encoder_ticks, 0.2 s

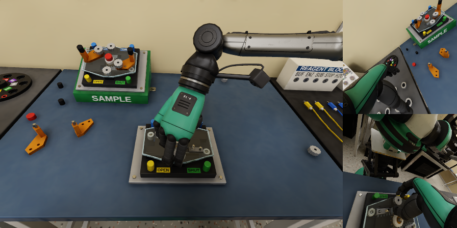R joints 125 53 -112 114 140 -76 -88, 366 -114 70, -2 3 -100, -73 68 3, 29, tips 14 24 124, 23 68 125, 6 68 125, -10 41 60, -21 40 55. L joints 56 84 -23 116 82 -76 20, 496 346 153, 0 0 -100, -99 17 0, 96, tips 15 12 123, 21 -106 124, 4 -106 125, -13 -107 122, -28 -104 102. Torso joints 180. Base. Head -16 32. Camera 176 -24 378, 69 -23 -69, -26 -96 6
3466,2649,769,3342,3643,1180,1047,29,14,24,124,23,68,125,6,68,125,-10,41,60,-21,40,55,2683,2999,1788,3373,2984,1178,2281,96,15,12,123,21,-106,124,4,-106,125,-13,-107,122,-28,-104,102,180,0,0,2048,1870,2411

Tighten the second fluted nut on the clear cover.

3426,2515,806,3255,3630,993,803,30,14,24,124,23,70,125,6,69,125,-10,39,64,-20,39,58,2681,3000,1788,3373,2985,1180,2281,96,15,12,123,21,-106,124,4,-106,125,-13,-107,122,-28,-104,102,181,0,0,2048,1868,2411
